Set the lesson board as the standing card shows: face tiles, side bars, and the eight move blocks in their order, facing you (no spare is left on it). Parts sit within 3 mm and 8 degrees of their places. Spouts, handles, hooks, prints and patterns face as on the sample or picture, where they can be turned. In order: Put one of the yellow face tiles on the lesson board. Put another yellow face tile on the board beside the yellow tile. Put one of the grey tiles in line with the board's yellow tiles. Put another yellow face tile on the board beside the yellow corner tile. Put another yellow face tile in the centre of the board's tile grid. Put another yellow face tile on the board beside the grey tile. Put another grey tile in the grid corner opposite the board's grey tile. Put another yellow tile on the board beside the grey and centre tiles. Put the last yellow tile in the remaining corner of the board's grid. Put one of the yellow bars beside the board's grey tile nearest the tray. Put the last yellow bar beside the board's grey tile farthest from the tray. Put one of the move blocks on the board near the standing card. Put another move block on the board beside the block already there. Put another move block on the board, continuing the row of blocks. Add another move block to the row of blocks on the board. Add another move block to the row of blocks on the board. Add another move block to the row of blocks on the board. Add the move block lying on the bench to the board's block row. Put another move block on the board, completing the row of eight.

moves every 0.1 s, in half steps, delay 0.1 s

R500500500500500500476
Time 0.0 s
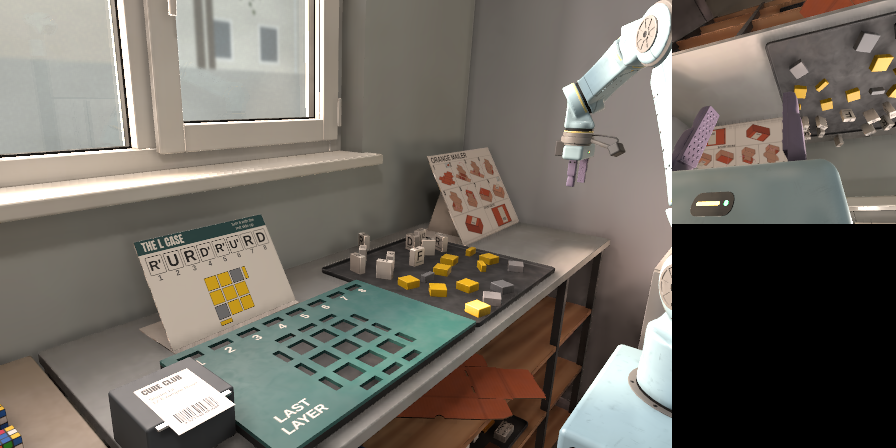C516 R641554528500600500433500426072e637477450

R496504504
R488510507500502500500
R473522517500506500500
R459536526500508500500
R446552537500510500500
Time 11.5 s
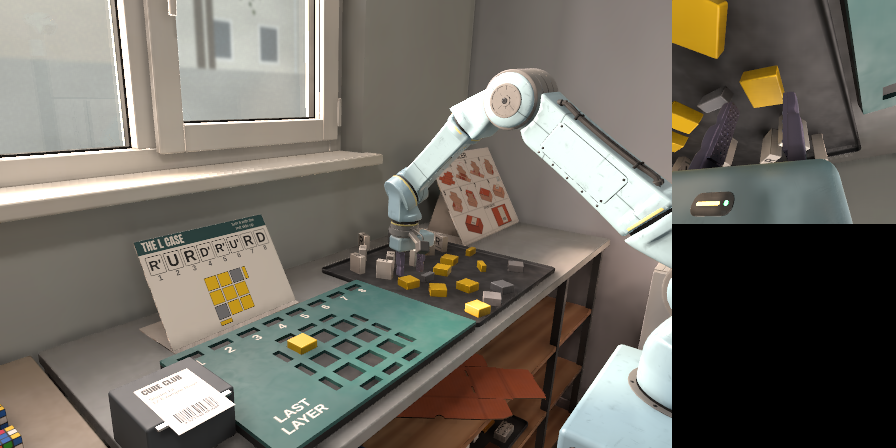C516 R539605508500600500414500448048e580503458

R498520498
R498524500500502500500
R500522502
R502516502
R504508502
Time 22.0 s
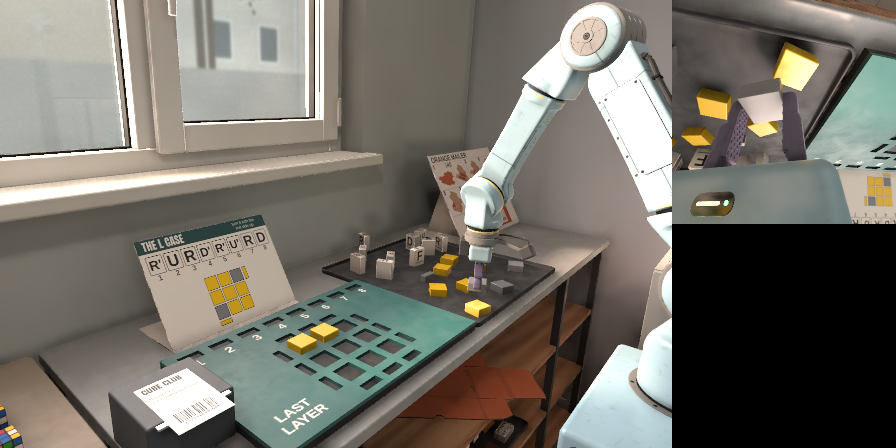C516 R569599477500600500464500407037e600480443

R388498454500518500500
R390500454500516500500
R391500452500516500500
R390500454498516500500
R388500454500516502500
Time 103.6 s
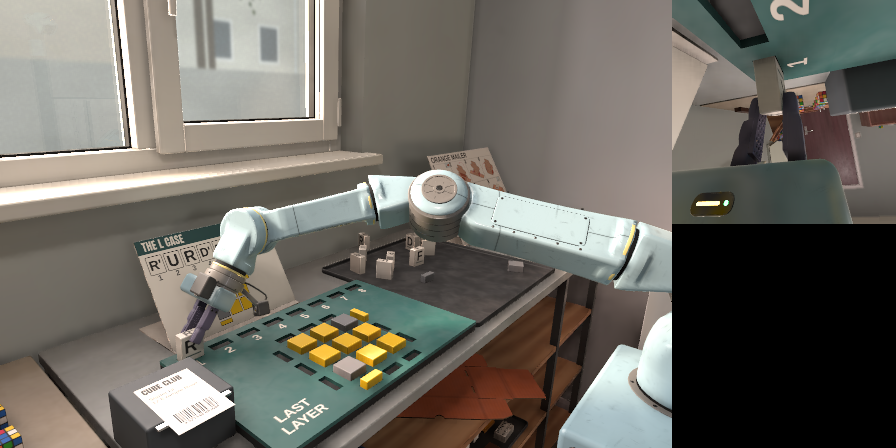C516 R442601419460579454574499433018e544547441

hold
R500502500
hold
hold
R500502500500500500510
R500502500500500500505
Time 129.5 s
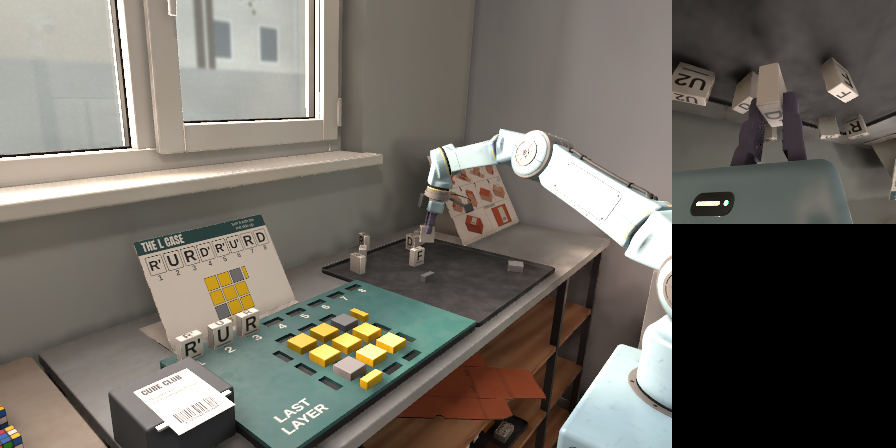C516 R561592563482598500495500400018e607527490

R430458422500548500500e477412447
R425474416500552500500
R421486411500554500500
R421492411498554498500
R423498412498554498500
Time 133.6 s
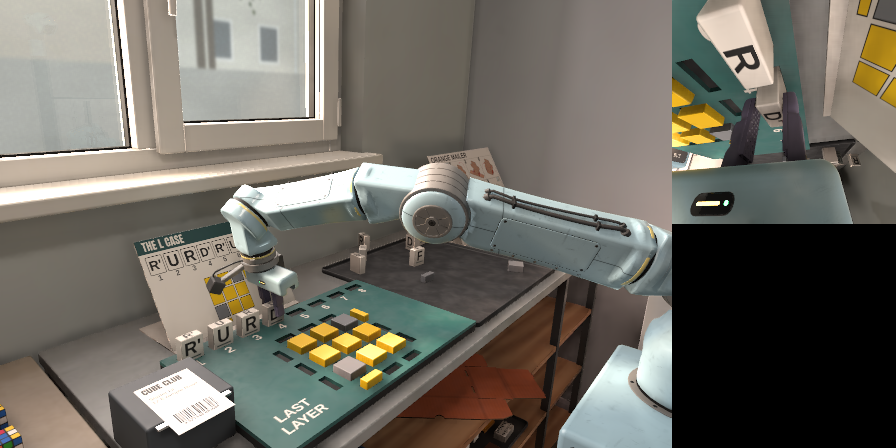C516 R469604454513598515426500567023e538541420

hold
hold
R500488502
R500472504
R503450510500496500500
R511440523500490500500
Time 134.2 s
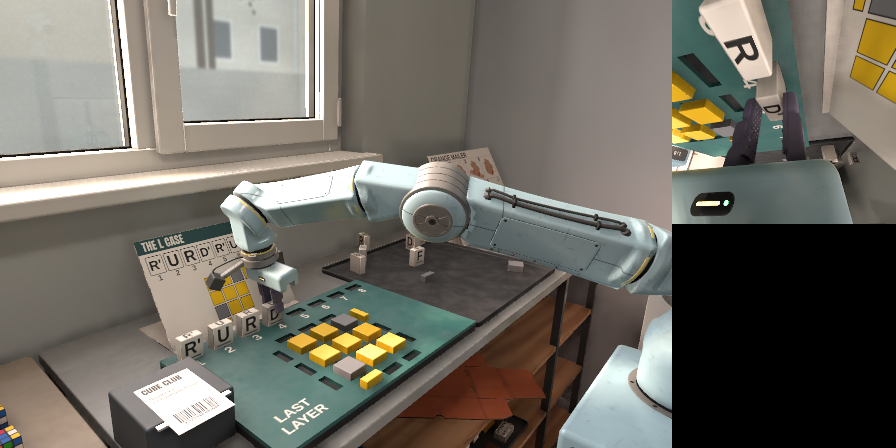C516 R469600455513598515425500566023e539539421

R531450556500472500500
R549474585500456500500
R557488597498448500500
R557492599498446500506
R558496601500446500500
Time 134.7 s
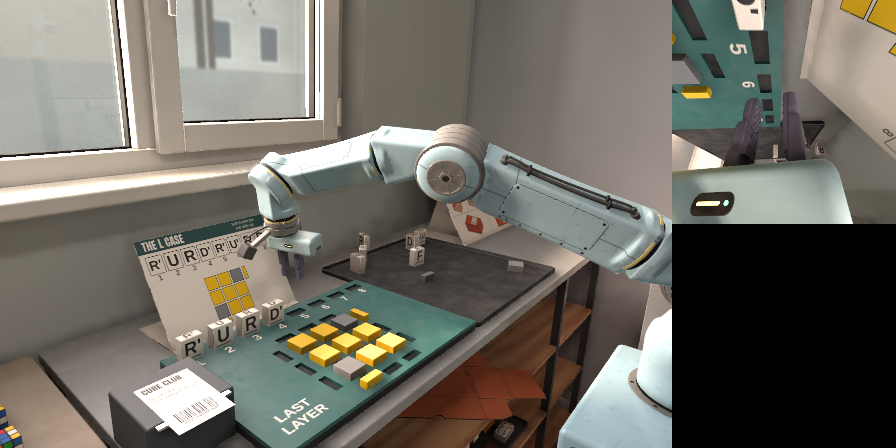C516 R478591471508598517409500542023e546525427

R558498601500448500500
R558500601500446500500
R557500599500448500500
R557500597500448500500
R557504599500446500500
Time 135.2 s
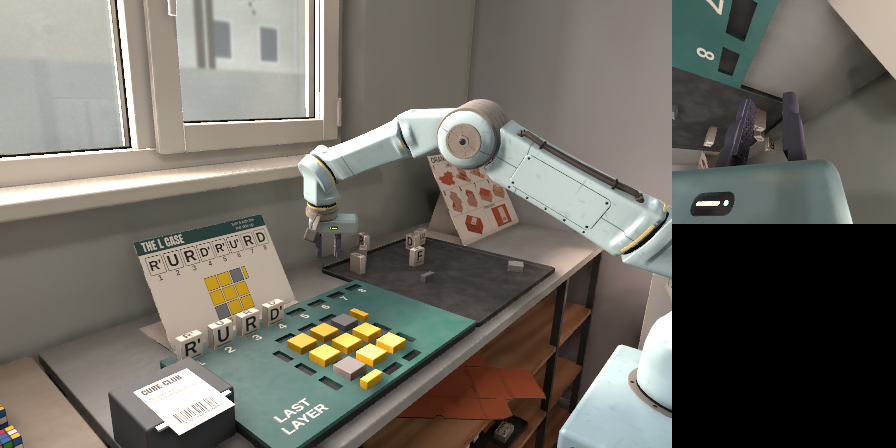C516 R495590502497598518401500487029e560516448

R557508597500448498500
R555514597500450498500
R547520583500456500500
R538526564500464500500
R522526537500478500500
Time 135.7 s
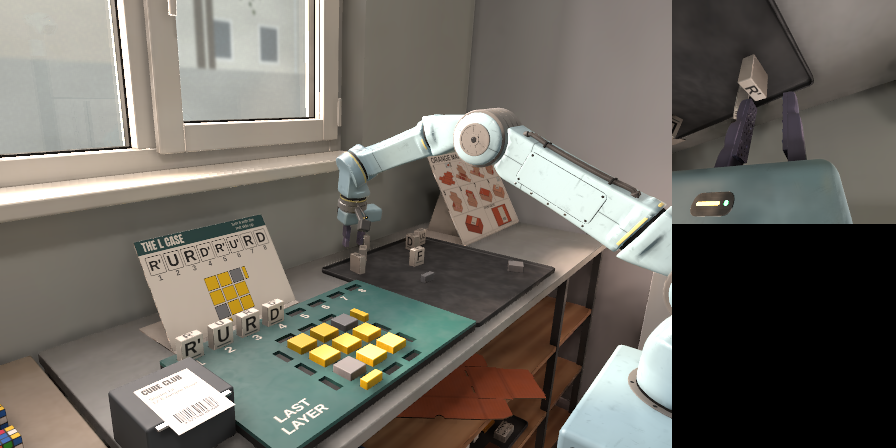C516 R509594527490598514417500445029e571522466

R509524519500490500500
R502512506
hold
hold
R502516500
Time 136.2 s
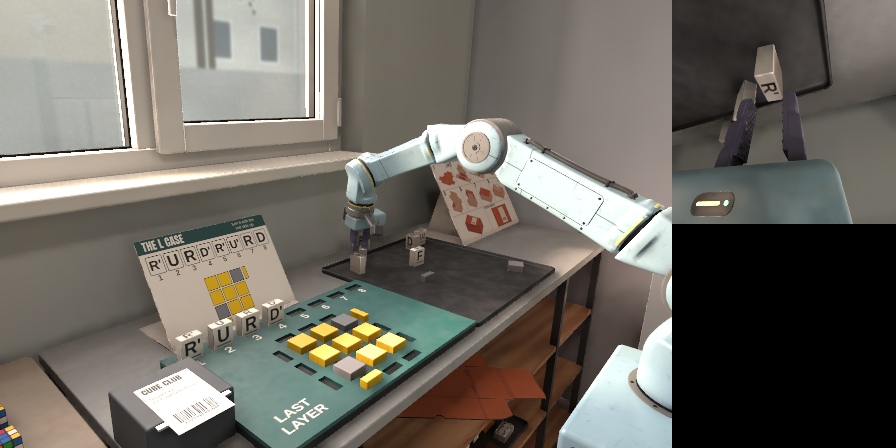C516 R511598531489598513421500438029e572524468

R502530500
R500536500
R500532500
R502522502
R504512502
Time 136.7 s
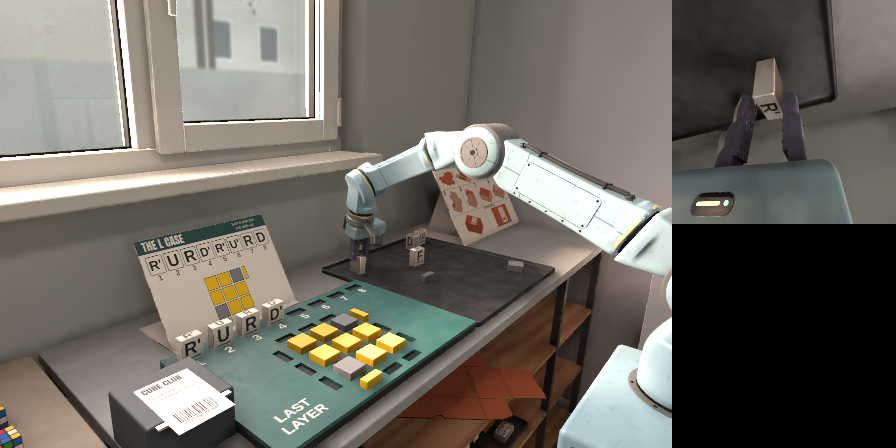C516 R511605531489598514421500438029e571527469

hold
R502502500
hold
R500500500500500500471
hold
hold
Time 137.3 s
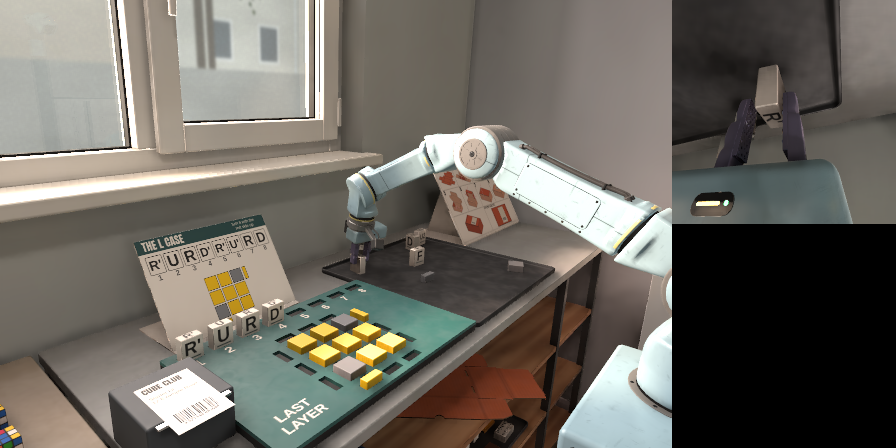C516 R512606531489598514421500439027e571527470

hold
hold
hold
hold
hold
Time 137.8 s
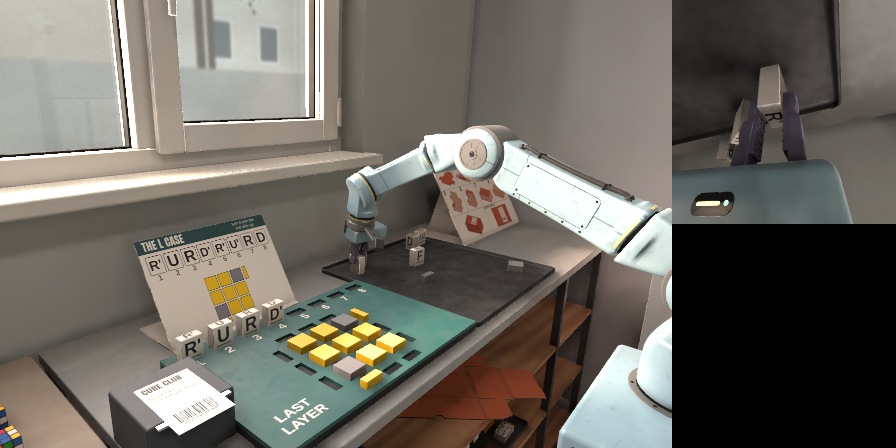C516 R512606531489598514421500438018e571527470

R500488500
R498474498500502500500
R491460481500512500500
R478454459500526500500
R464460432500540500500e475462449
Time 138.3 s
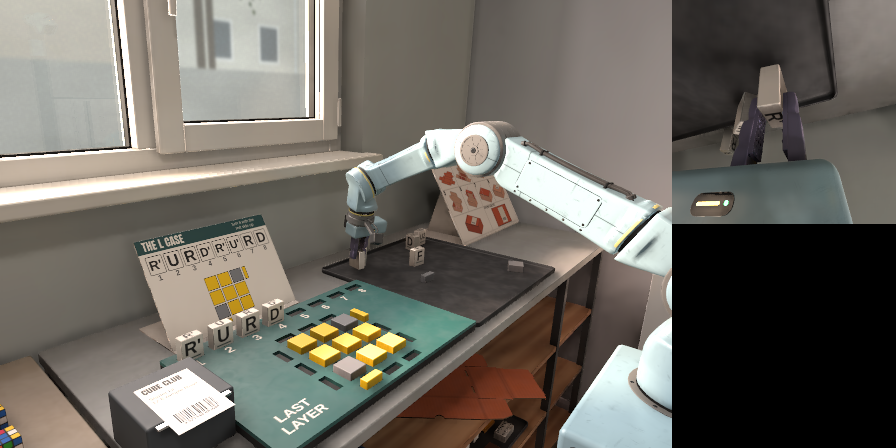C516 R510600529490598514417500444018e570522465

R455476415500552498500
R453488407500556498500
R451494405500556500500
R451496405500558500500
R451498405498560500500
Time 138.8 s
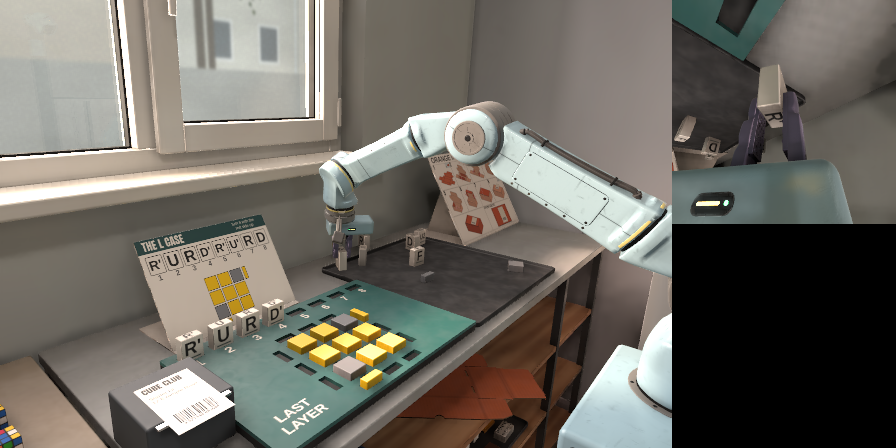C516 R498595505499598518400500491018e558517446

R451500405498558500500
R451504405500558500500
R449506403500558500500
R451508407500556500500
R458512422500550500500
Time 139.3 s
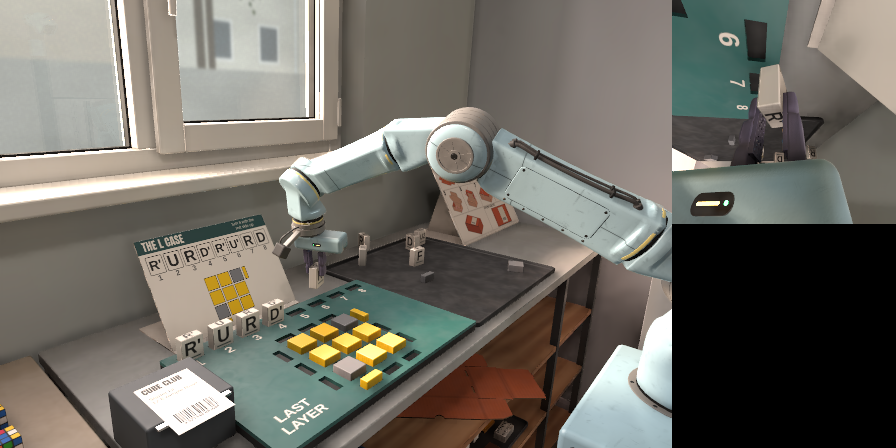C516 R485595478508598515410500544018e547523429

R466516434500542500500
R480518459500526500500
R489520479500512500500
hold
R498504498
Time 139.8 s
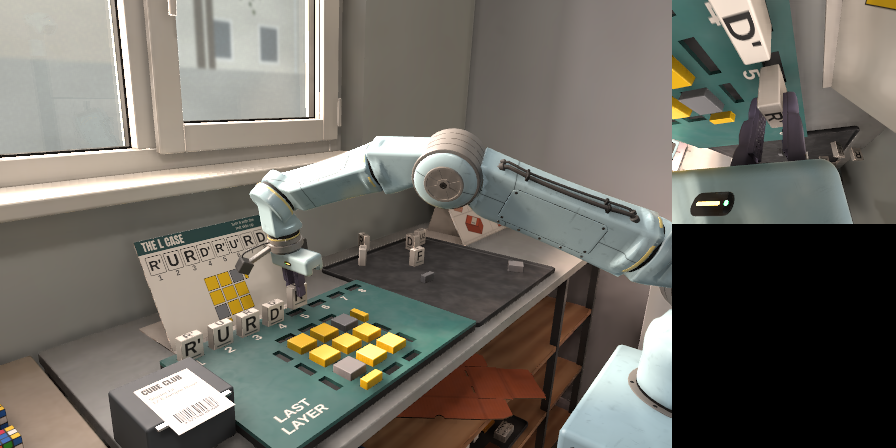C516 R479600466513598513426501567018e543529424

hold
hold
R500504500498500502500
R500508498
R500512500500500502500
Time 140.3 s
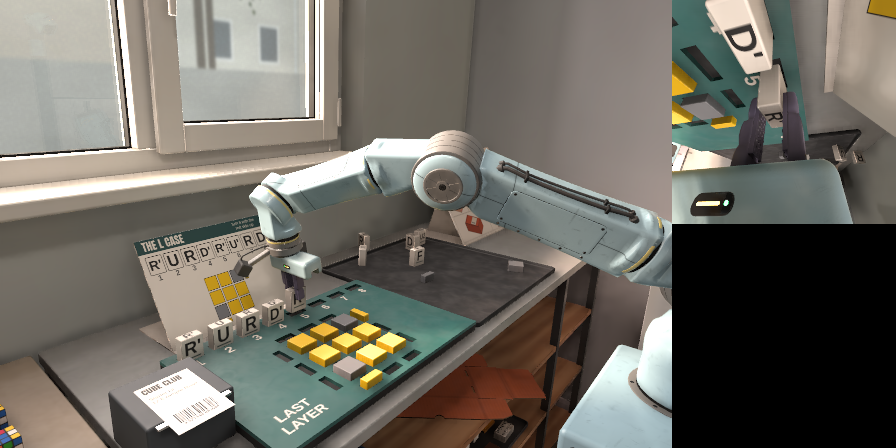C516 R478601465512599512426501567018e543529424

R500516500
R500514500
R500508500
R500502500
R500502500
hold
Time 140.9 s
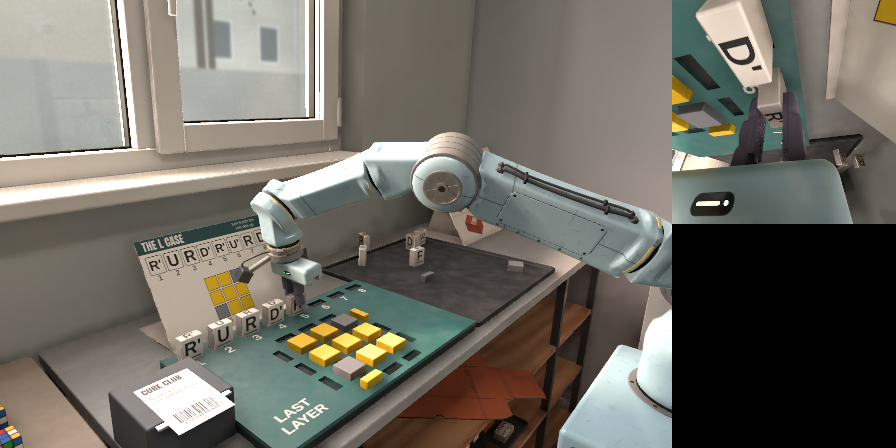C516 R478603465511599512426500567018e543530424

hold
R500502500500500500510
R500502500500500500505
hold
hold
hold
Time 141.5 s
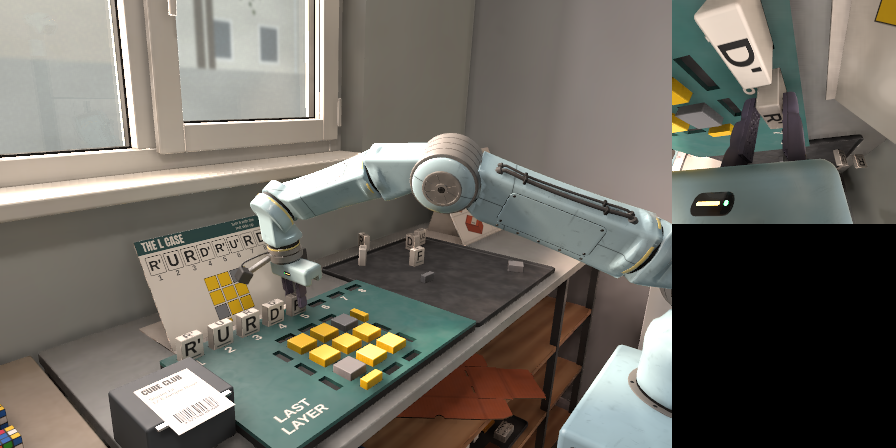C516 R478604465511599512426500567023e543530424

hold
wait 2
R498488502
R498472504
R503452510
R511442521502496498500
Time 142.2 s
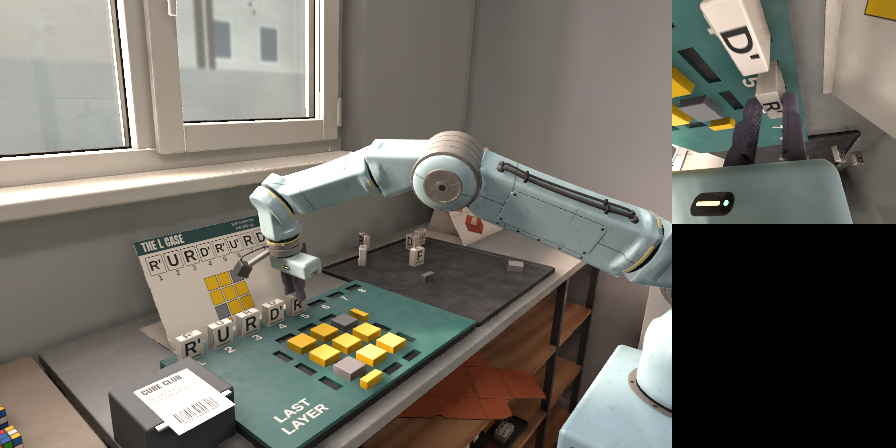C516 R478598466511599512426500567023e544528424

R525452555506488494500
R541474590511480491500
R552488613513476491500
R552490613515474491506
R550494611515474491500
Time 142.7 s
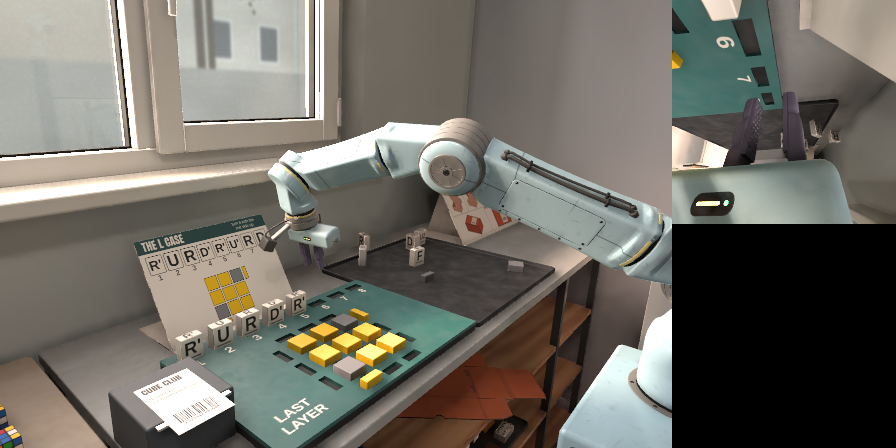C516 R489590490515596524415500552026e548524433

R550498609515476491500
R552498615516476493500
R548498611516476495500
R548500609516476495500
R548502609516476495500
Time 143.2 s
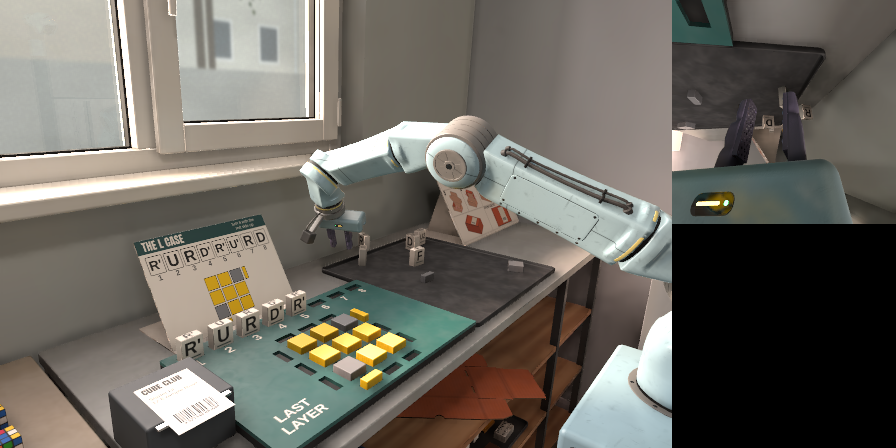C516 R502590520513590541405500531029e554524446

R548508611516476495500
R544512605516476497500
R539520590514480499500
R530526570510486499500
R516528541506490498500
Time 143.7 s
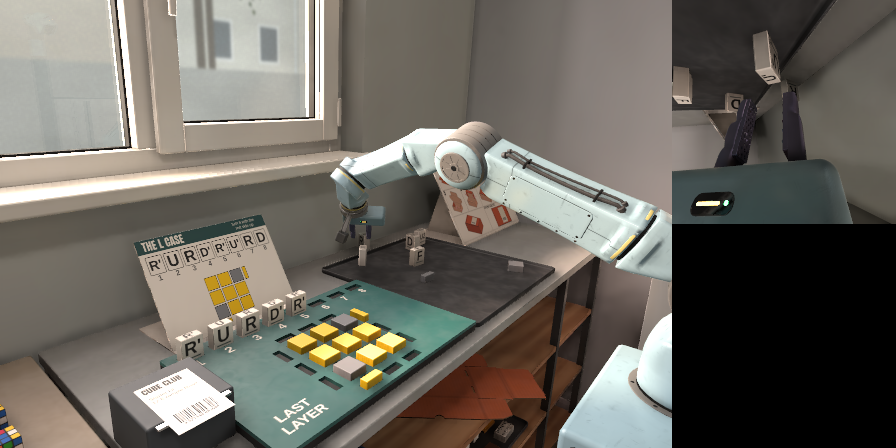C516 R514594547507584554401500511029e560529458

R505522518504496500500
R502512504
hold
hold
hold
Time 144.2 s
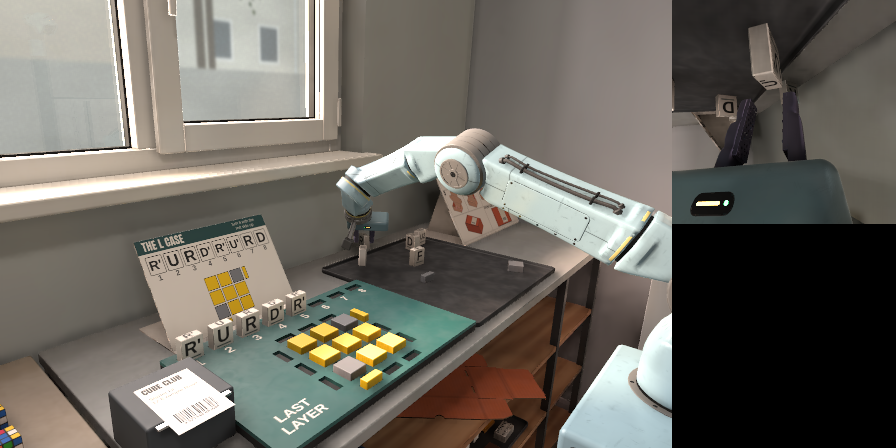C516 R514597549505583556400500510029e560530460

R498514502500498500500
R498528502
R500534502
R502530500
R502522498
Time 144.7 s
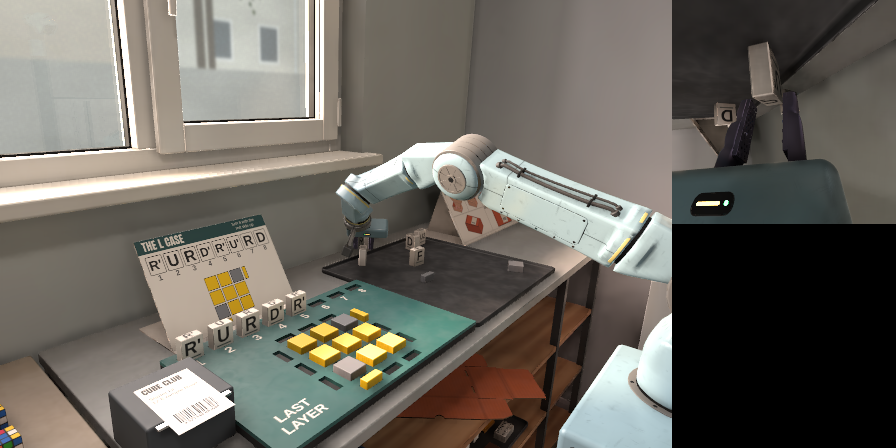C516 R514603550505583556400500509029e559534461

R504512498
hold
hold
hold
R500500500500500500471
hold
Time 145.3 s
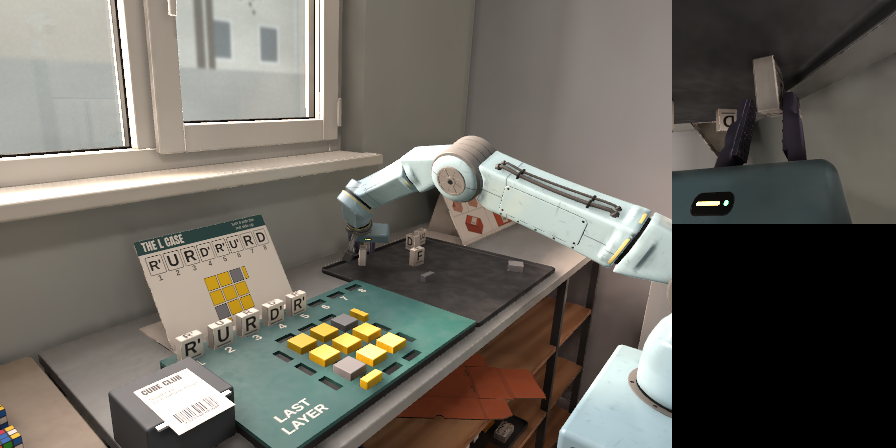C516 R515605549505583556400500509028e559534460

hold
hold
hold
hold
hold
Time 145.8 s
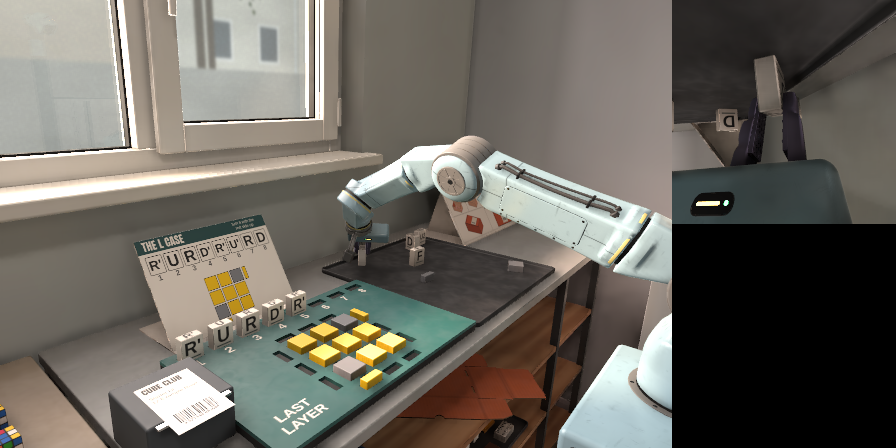C516 R515605549505583556400500509018e559534460

hold
R500488500
R498474498500496500500
R493462486500484500500
R488460469500470500500
R481466453500454500500
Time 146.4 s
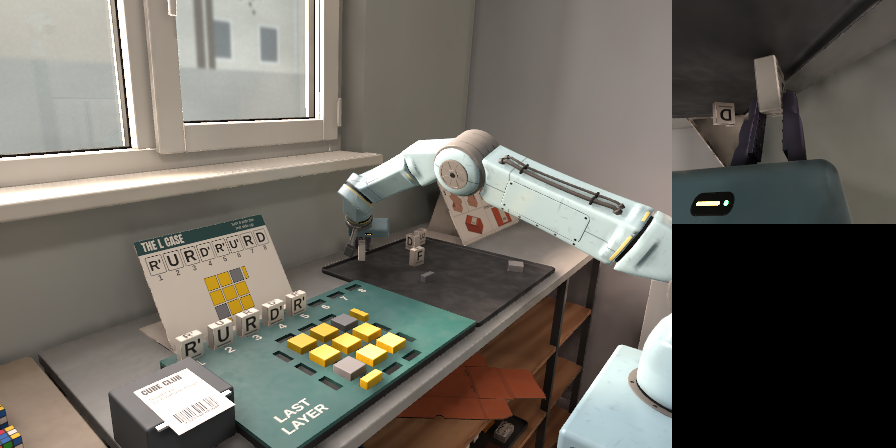C516 R514599547500583556400500500018e562525458

R477478443498444500500
R477486441498442500500
R477490443500444500500
R479494447500448500500
R483496453500454500500
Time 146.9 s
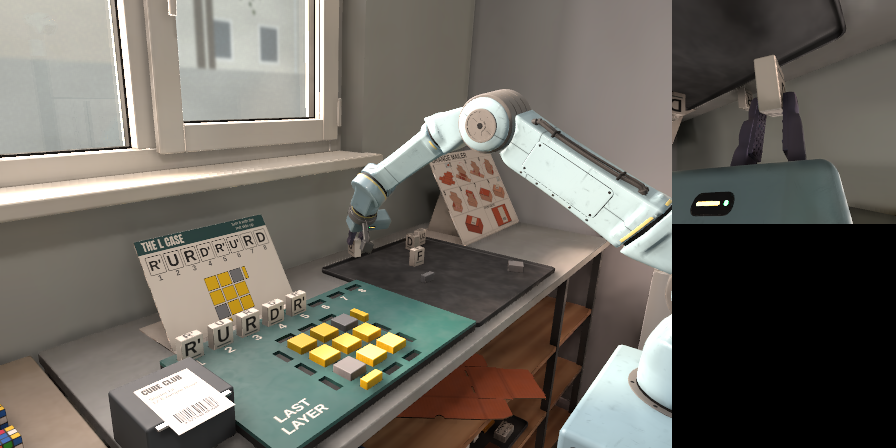C516 R509594534476583550410500456018e570511456

R484496455500456502500
R482500455500456500500
R483500451498454500500
R481500445498450500500
R481500441500444500500
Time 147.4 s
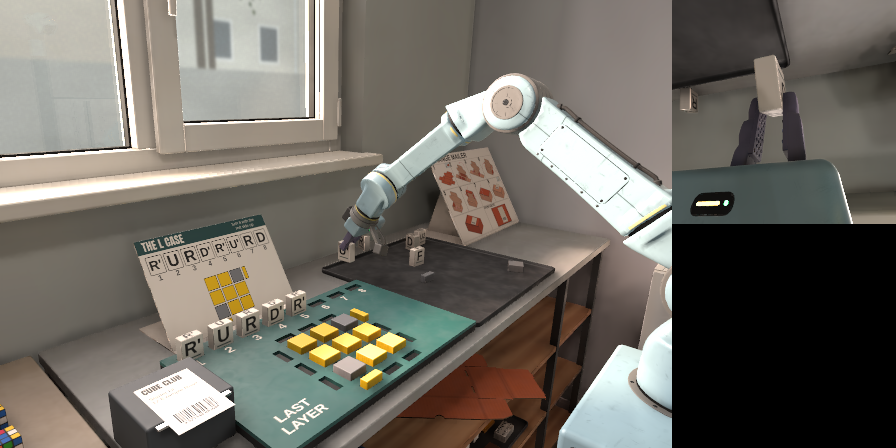C516 R504594520457583535437500422018e582506463

R480502435500440500500
R480500433498438502500
R482500433498438502500e547540561
R482502433500436500500e537548556
R482504435500438500500
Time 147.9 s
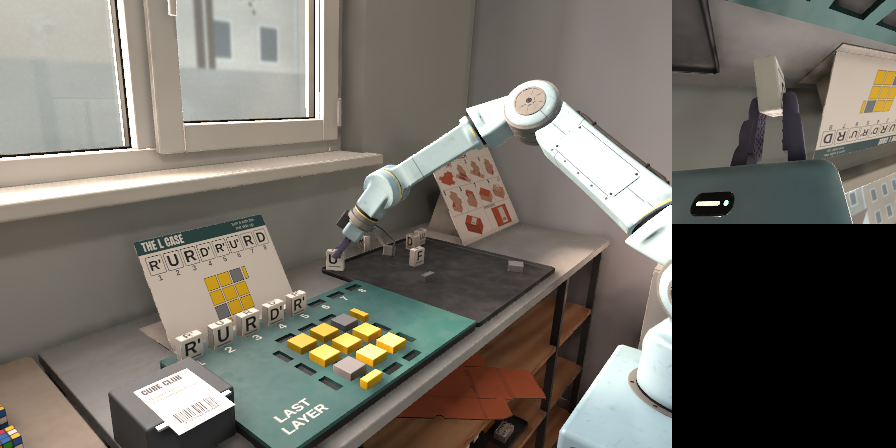C516 R498593503444583506489500401018e595510476

R482506433498438500500
R484506433498438500500
R484506433500438500500
R486508435500440500500
R487512441500446500500
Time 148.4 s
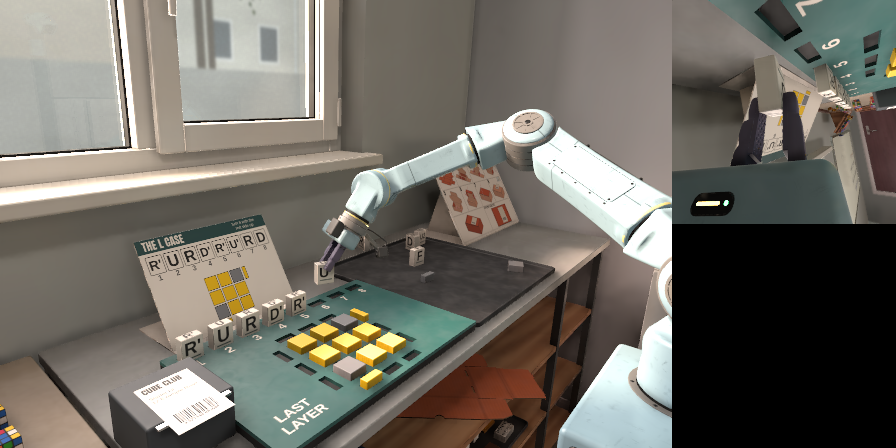C516 R494594482452583471551500414018e594526485

R491514453500456500500
R494516470500470500500
R497518484500486500500
R500512496500494500500
R500504500
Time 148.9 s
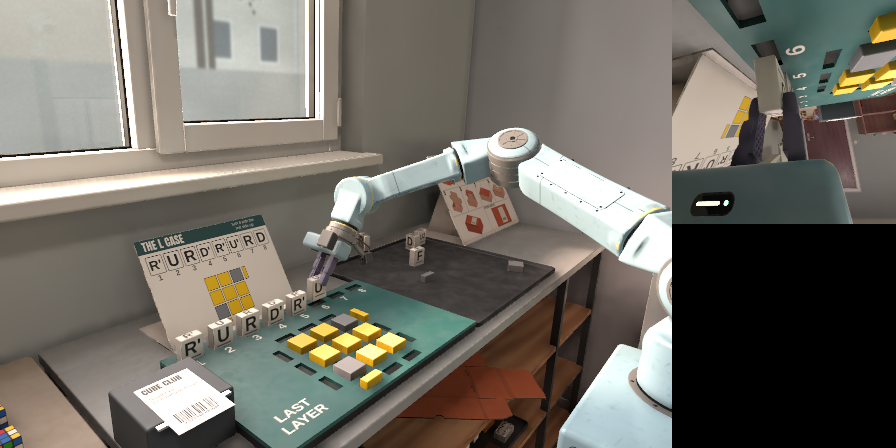C516 R492598473462583458574500433018e589532485

hold
hold
R500504502498502500500
R500508502
R500512502
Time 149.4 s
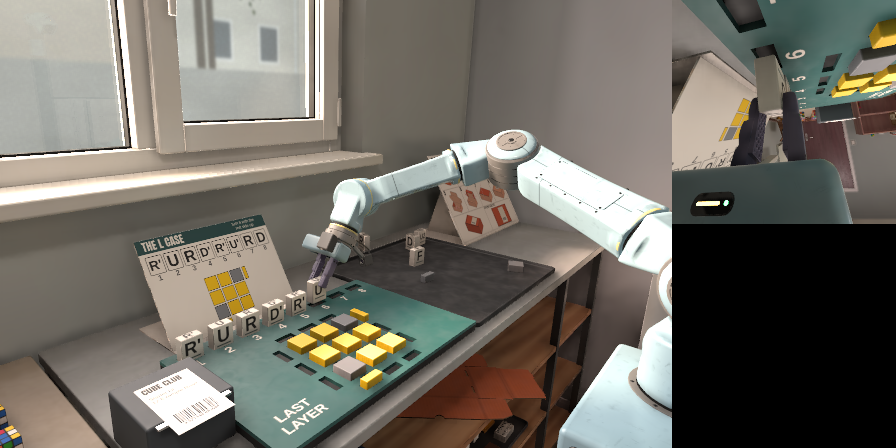C516 R492599473462582458574499433018e589533486

R500514500
R500514500
R500510500
hold
hold
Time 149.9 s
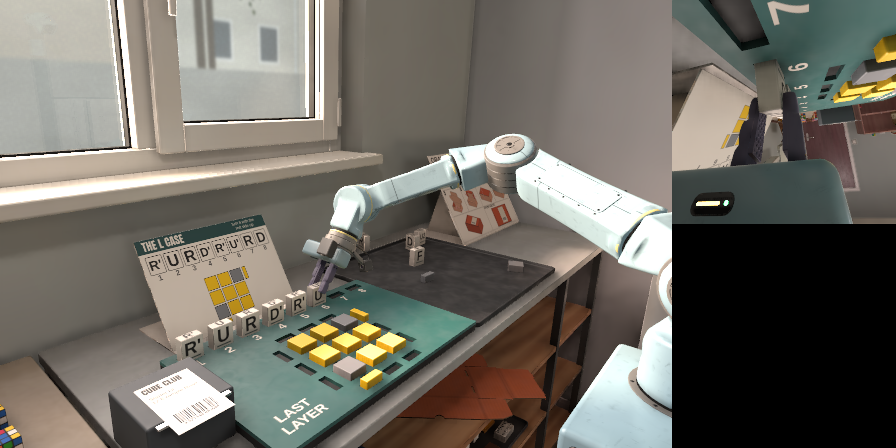C516 R492602474462582458574499433018e589535486

R500502500500500498510
R500502500500500498505
hold
hold
hold
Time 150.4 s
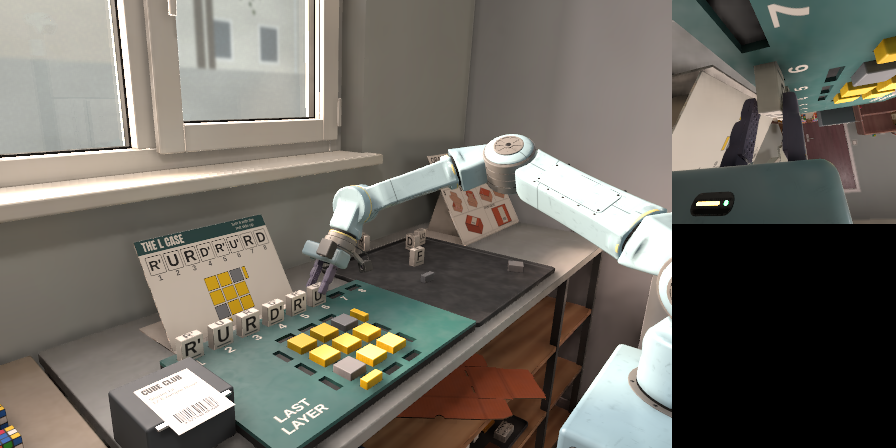C516 R492602474463583458574499433023e589535486

hold
R502486500
R502468500
R504444506498506502500
R507430522498514502500
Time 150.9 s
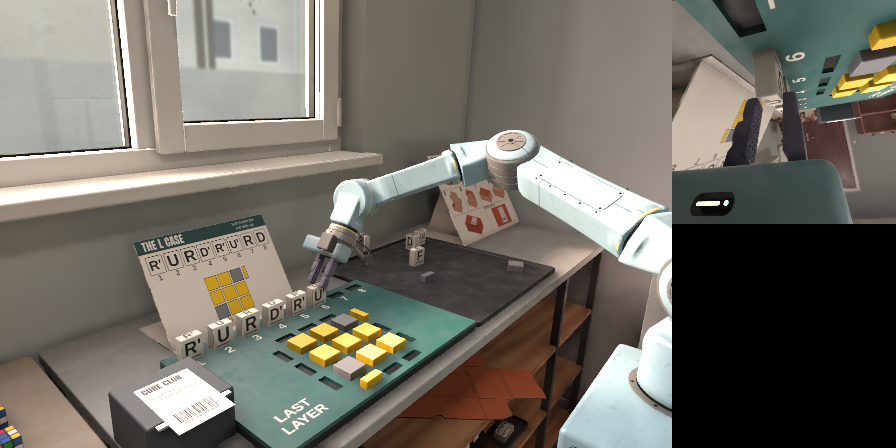C516 R492598474463583458574499432023e589533485

R517442559498534504500
R523468593496552506500
R526488612496560508500e557486517
R526492614498564508506e551486513
R528496612498562508500e542480504
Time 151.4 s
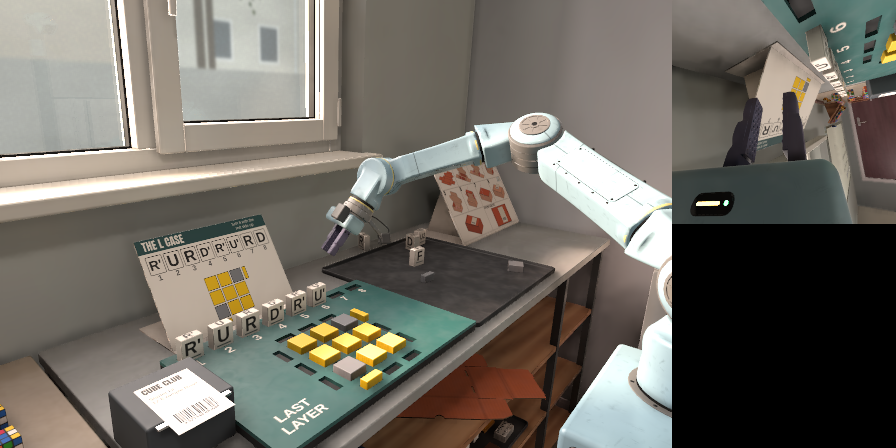C516 R498587498442579478534499406026e603524488

R530496614500562508500e530476498
R532498616500564508500
R532498614501564510500
R532500614504564508500
R532500616504564508500
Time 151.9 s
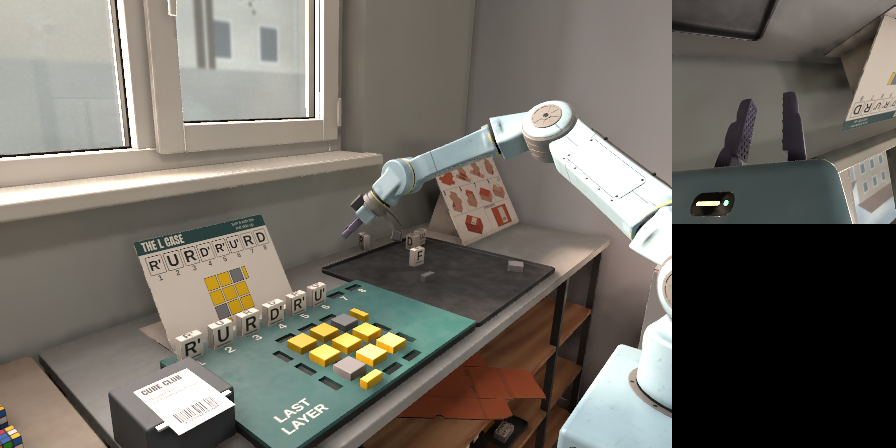C516 R506586530435574516475499403029e607517485

R534500616504564508500
R534502616506562506500
R532506616506562506500
R530512616508560506500
R526520612508556504500
